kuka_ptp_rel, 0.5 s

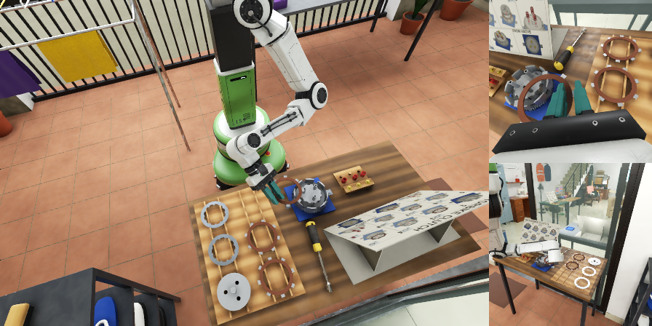R joints -66 36 118 122 20 -98 97, 728 -61 97, 70 36 -62, 46 -89 0, 19. Torso joints 588. Base. Camera 1072 -222 884, -55 10 -83, 28 96 -7

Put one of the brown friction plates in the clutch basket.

PTP_REL {A1 -4.22, A2 -0.41, A3 -7.49, A4 -4.90, A5 -1.89, A6 -1.25, A7 -1.63}
GRIP(15.0)
